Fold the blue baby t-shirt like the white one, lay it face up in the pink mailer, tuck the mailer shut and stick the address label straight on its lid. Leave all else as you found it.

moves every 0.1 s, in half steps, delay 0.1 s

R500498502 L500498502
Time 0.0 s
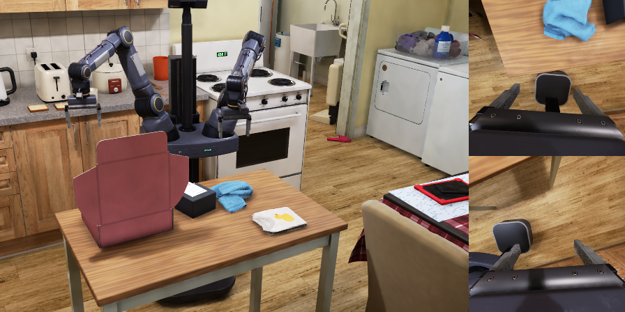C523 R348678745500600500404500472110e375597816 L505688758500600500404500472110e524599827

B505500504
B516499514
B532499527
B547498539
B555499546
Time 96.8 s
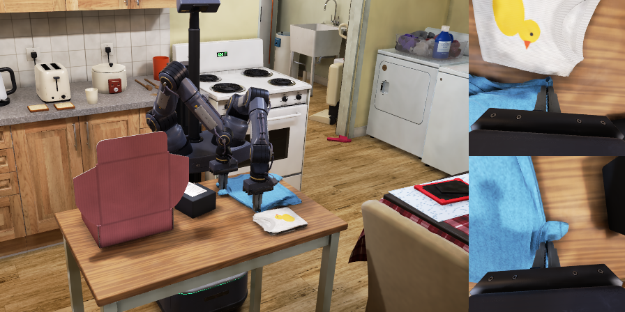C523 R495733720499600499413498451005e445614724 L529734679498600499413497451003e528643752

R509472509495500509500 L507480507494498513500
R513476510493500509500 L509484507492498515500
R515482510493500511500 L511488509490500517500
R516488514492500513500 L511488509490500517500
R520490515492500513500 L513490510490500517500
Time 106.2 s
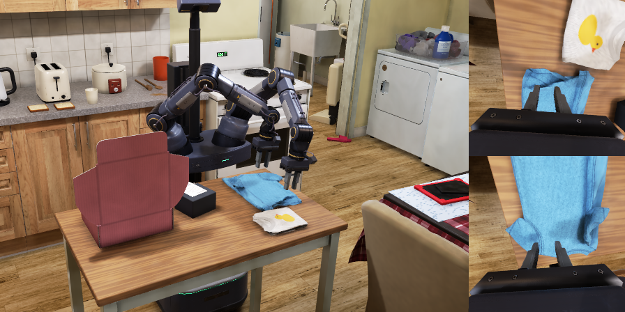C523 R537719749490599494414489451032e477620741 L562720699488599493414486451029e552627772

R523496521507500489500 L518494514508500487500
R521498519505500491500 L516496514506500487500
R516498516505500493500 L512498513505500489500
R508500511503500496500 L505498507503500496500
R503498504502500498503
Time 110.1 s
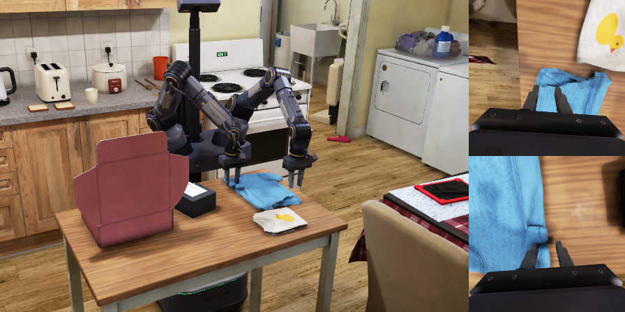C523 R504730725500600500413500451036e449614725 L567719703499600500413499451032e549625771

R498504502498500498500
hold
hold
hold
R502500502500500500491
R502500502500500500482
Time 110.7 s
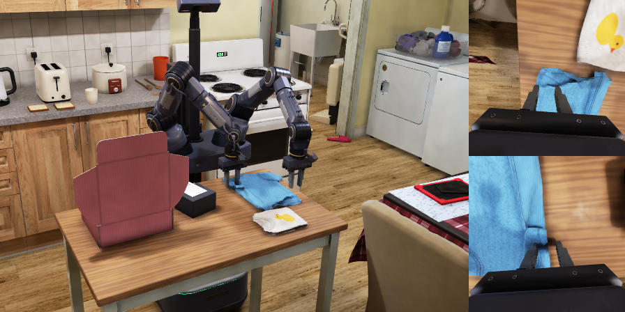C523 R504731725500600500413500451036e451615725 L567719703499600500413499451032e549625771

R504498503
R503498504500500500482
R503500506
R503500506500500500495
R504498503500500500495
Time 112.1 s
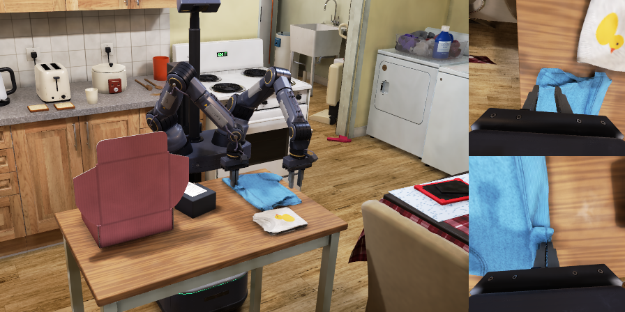C523 R506731726500600500413500451002e452616725 L567719703499600500413499451032e549625771

R504472503497500506500
R507472505495500509500
R509476507495500511500
R511480509493500511500
R516482512492500513500
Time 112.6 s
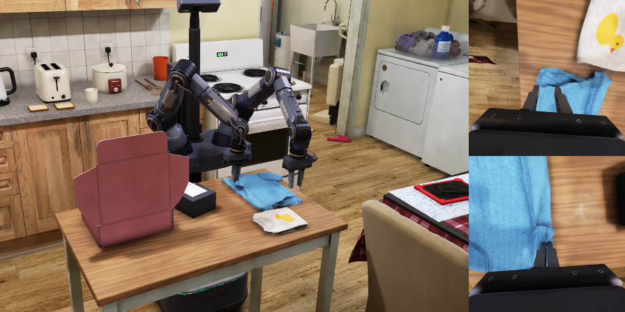C523 R508726727494600497413493451002e454614729 L567719703499600500413499451032e549625771

R522484515490500515500
R527490519490500517500
R527492519490500517500
R524496517490500515500
R522500515490500515500e549524518
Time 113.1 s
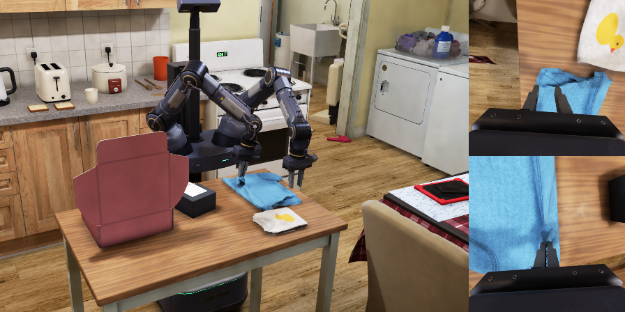C523 R514722730480597489415477452002e465616734 L568719703499600500413499451032e549625771

R520504513490500517500e550530515
R520508513490500517500
R516512512490500515500
R513514510492500513500
R511516509491500511500
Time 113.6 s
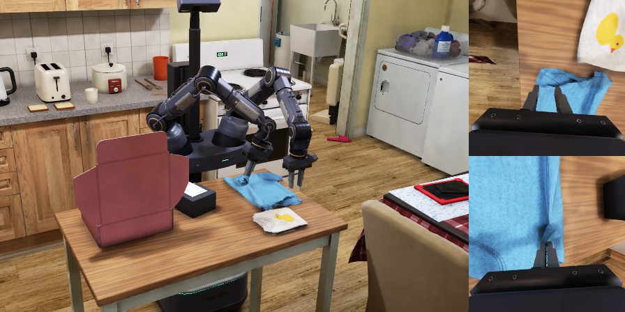C523 R520724734466592481420461455002e478622740 L568719703499600500413499451032e549625771

R509516507493500511500
R507516507493500511500
R505514505495500509500
R503508504
hold
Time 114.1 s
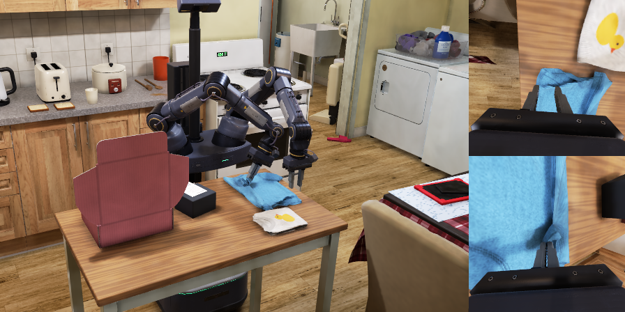C523 R523728735457587476424450457002e486629744 L568719703499600500413499451032e549625771

hold
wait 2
R498504500
R498508500
R498512500
R498512500
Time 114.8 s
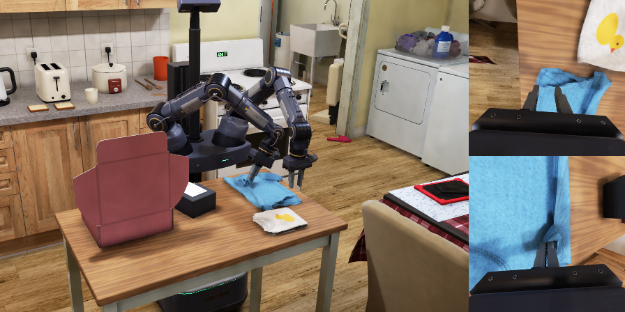C523 R523730735456587476425450457002e487630744 L568719703499600500413499451032e549625771

hold
hold
R498498502
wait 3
R496498501500500500510
R496498499500500500514
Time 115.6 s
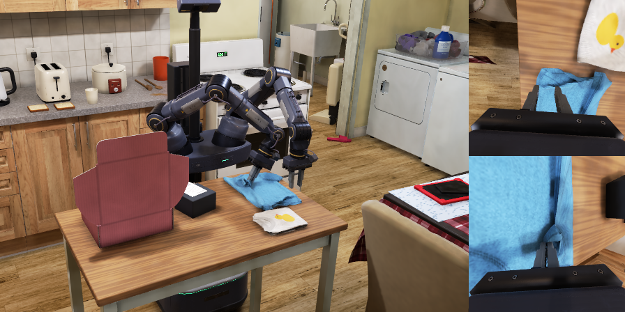C523 R523731735456587476425450457002e488631744 L568719703499600500413499451032e549625771

R494496499
R494496497
R494496497
R494496497
hold
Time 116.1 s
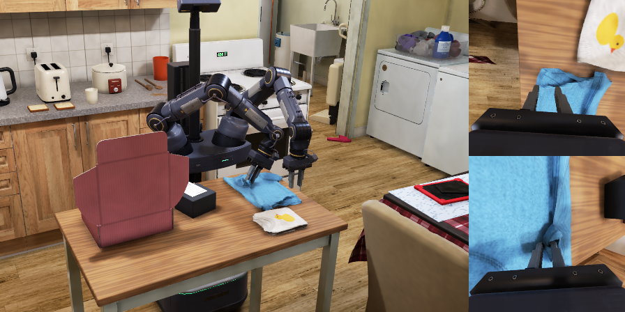C523 R522731735456587476425450457016e487630744 L568719703499600500413499451032e549625771

hold
hold
R507498507
R516496514500500498500
R525496519501498496500
R529494520503498494500
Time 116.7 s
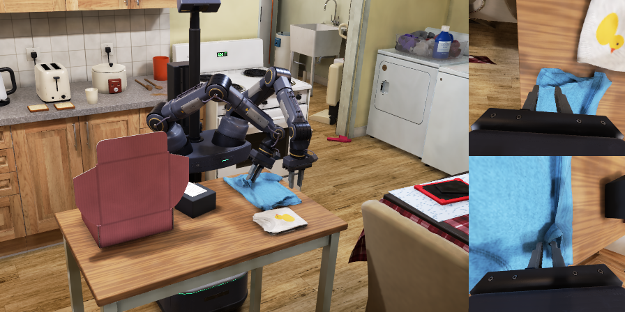C523 R524730736457587476424451457016e488630744 L568719703499600500413499451032e549625771

R531490522505500489500
R530484526508500485500
R528476529512500480500
R526470531515500476500
R526470531515500474500
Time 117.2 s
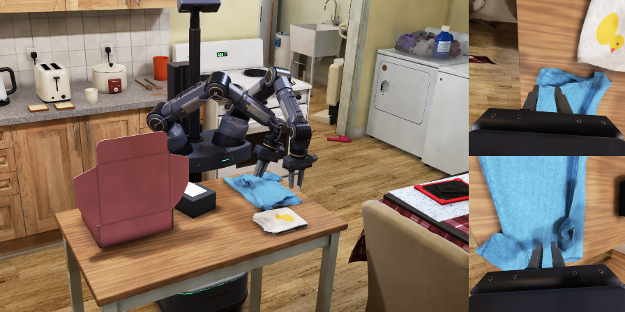C523 R532726742468593482419463454016e487629745 L568719703499600500413499451032e549625771

R527474533515500474509
R529484533515500476500
R529490533513500478515e483494482
R526494531512500480500
R524494529510500483509
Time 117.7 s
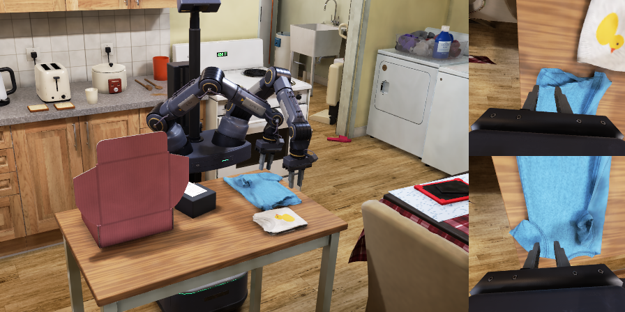C523 R540722750489599493414487451031e481623742 L568719703499600500413499451032e549625771

R521496523510500485500
R517498520508500487500
R510498513
hold
hold
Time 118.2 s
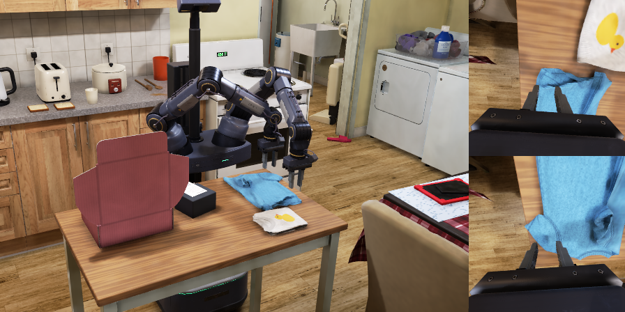C523 R545721755500600500413500450037e479623741 L568719703499600500413499451032e549625771

hold
R491498493
R482496486500500500496
R477492479
R475492477502500498494
R473494475
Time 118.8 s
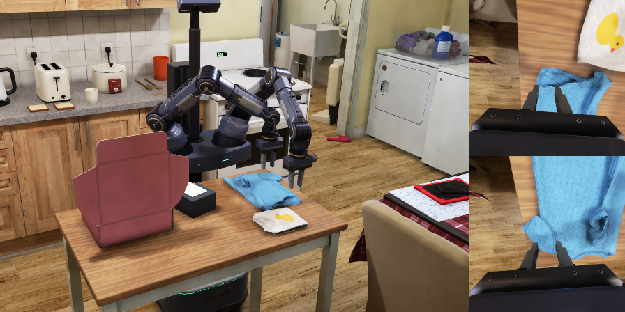C523 R543721753500600500413500450033e477621739 L568719703499600500413499451032e549625771

R471494476500500498497
R468494472
R464494471500500500497
R464496469502500500500
R461494467502500498496
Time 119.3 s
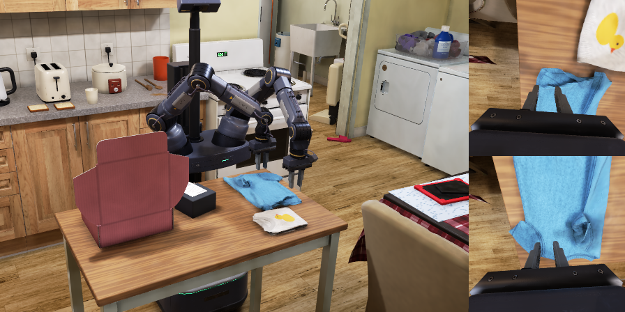C523 R535720746501600500413501450025e469618735 L568719703499600500413499451032e549625771

R461496467
R461498467500500498497
R461498467
R459498467502500500496e463496477
R459500467e462498475
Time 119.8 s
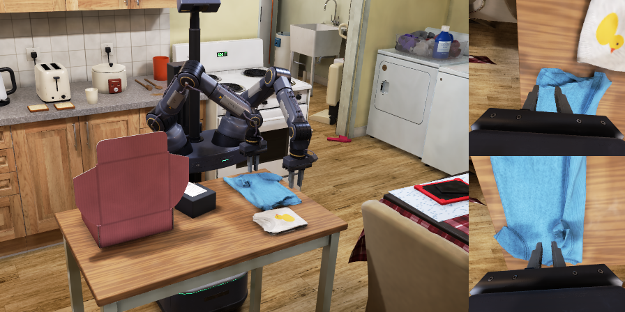C523 R525719737503600501413503450018e460615731 L567719703499600500413499451032e549625771

R457504465502500498496
R455508466
R453514464
R460518469
R469522476
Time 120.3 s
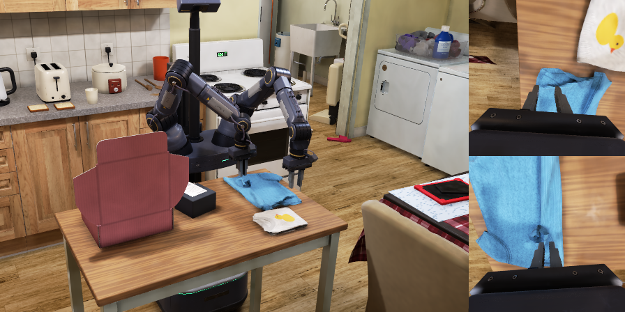C523 R514721728504600502413504450009e450614726 L567719703499600500413499451032e549625771

R480522485500502498500
R489522493500502498503
R494526499500500500503
R498528502500500500503
R500530502500500500497
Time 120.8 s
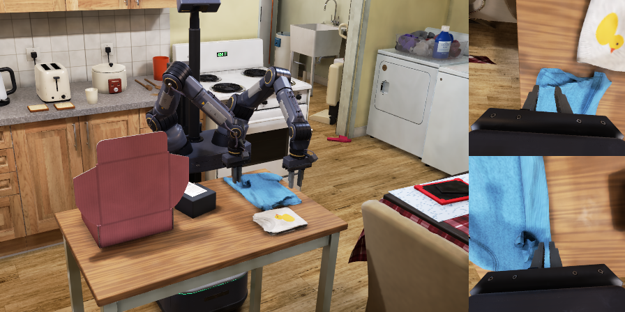C523 R509727724505600502413505451010e449615724 L567719703499600500413499451032e549625771

R500526502
R500516502
hold
hold
hold
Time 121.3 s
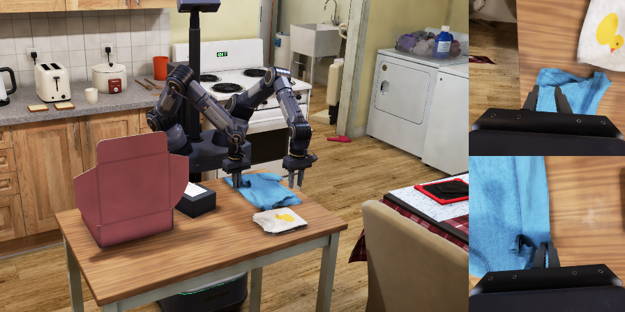C523 R510732724505600502413505451005e452618722 L567719703499600500413499451032e549625771

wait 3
R498500502
R501500504500500500513
R507500505
R511500509500500500525
R511498511
R511498511500500500533
R513498508
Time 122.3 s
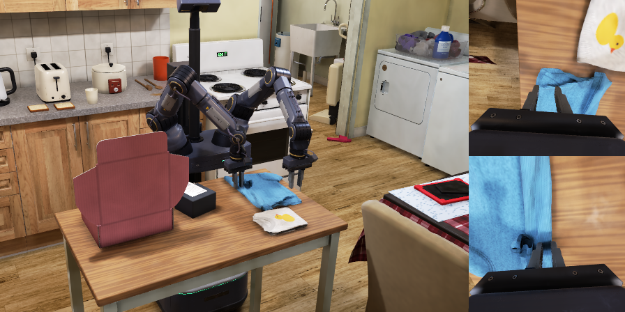C523 R512733725504600502413505451023e454618723 L567719703499600500413499451032e549625771

R513498508500500500517
R511498509
R511498509500500500513
R511498509
R511498511500500500513
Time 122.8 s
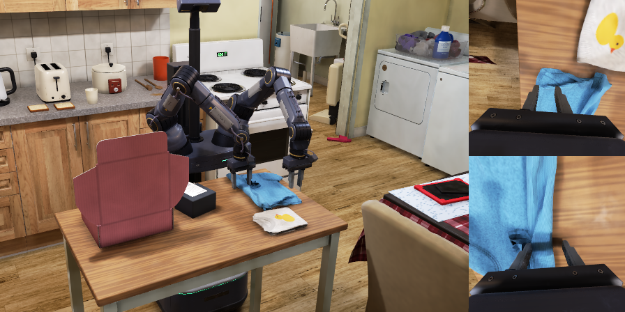C523 R515732727504600503413505451067e456619724 L567719703499600500413499451032e549625771

R511498511
R511498509500500498512
R511498509
R511498509500500500513
R513498508
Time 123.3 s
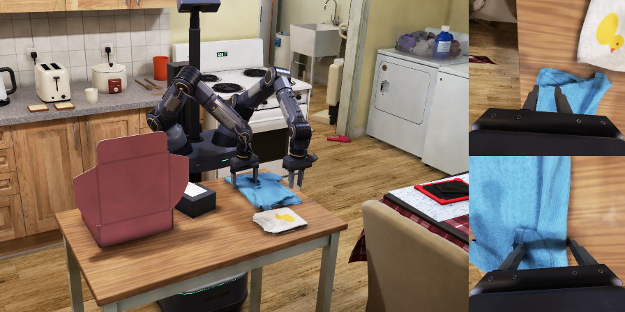C523 R518732729505600503413506451092e459619725 L567719703499600500413499451032e549625771

R509498507
hold
R500498502
hold
R498498502
hold
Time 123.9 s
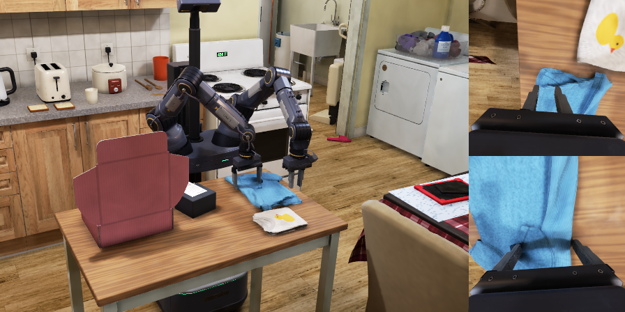C523 R521732730504600503413505451105e461620725 L567719703499600500413499451032e549625771

hold
hold
R498490502500500500497
R496480503500500500493
R497474504498500500500
R497474504498500500485
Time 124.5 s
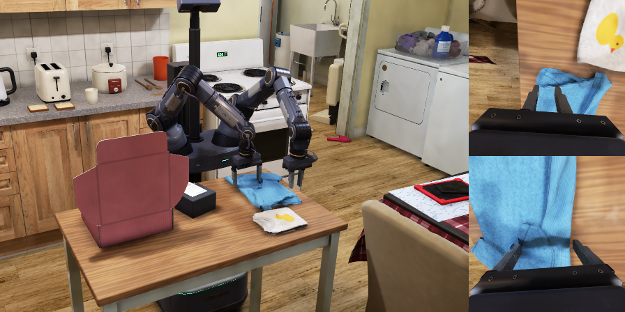C523 R520730730504600503413505451105e459619726 L567719703499600500413499451032e549625771

R497478504
R495484505498500502477
R493490507
R491496509498500502468
R487500508
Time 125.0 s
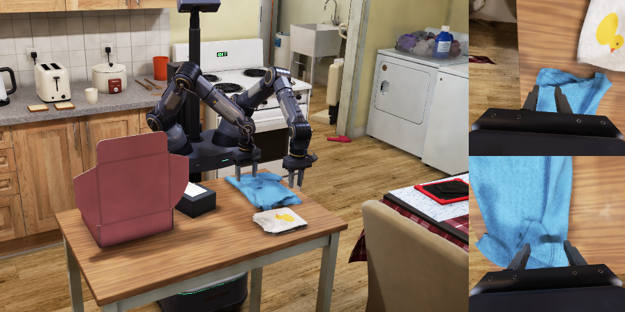C523 R519725732503600501413503451061e458616728 L567719703499600500413499451032e549625771

R487500510498500502467
R487500510498500502500
R489500508498500502478
R491502505
R495504505500500502500
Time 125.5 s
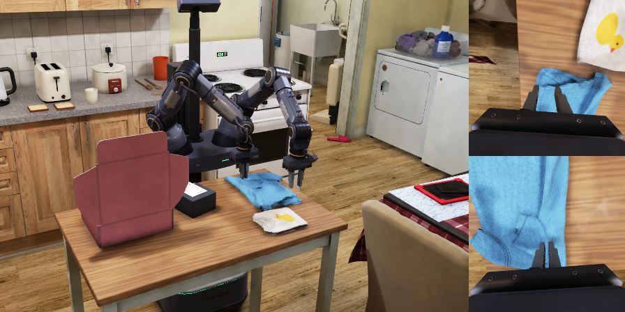C523 R516726733501600500413501451005e458615729 L567719703499600500413499451032e549625771

R495508505
R496514503
R496518503
R496520503
R498518502
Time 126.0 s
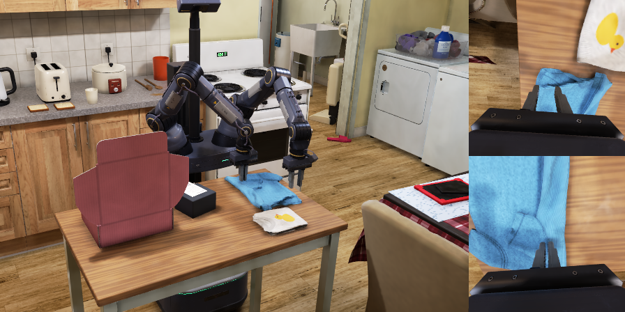C523 R516729734500600500413500451005e459616729 L567719703499600500413499451032e549625771

R498514500
R498508500
hold
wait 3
R500500502
R500502502
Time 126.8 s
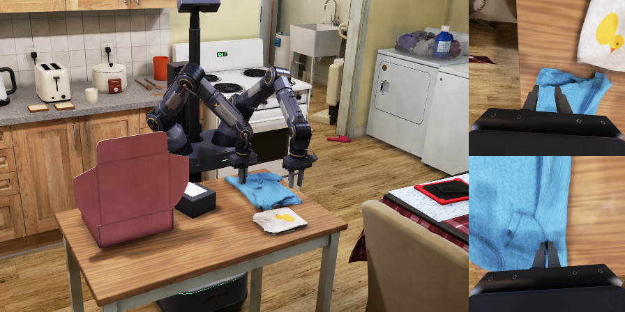C523 R516732734500600500413500451005e461617729 L567719703499600500413499451032e549625771

hold
R494500499
R489500495
R485502494
R485502492
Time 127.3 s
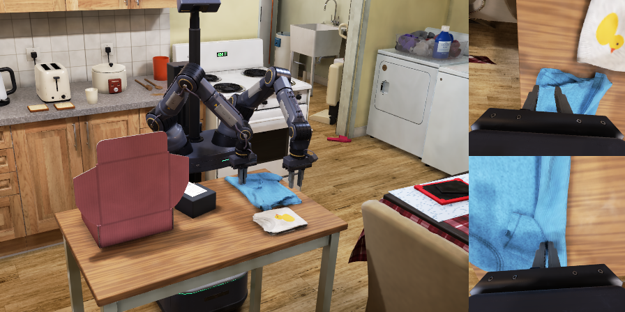C523 R515732734500600500413500451005e461617728 L567719703499600500413499451032e549625771

R485502492
R485500494
R483500494
R485502492
R485502492
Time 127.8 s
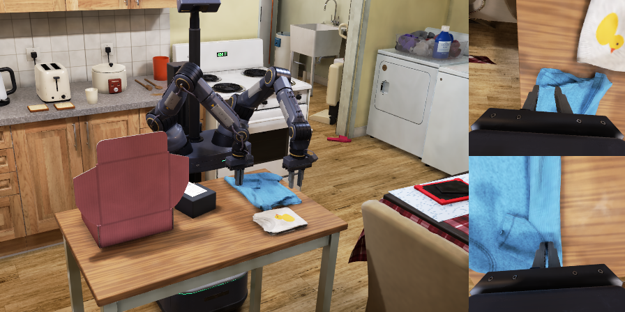C523 R511733732500600500413500451005e458617728 L567719703499600500413499451032e549625771

R485502494
R485500494
R485502494
R487502494
R492500497
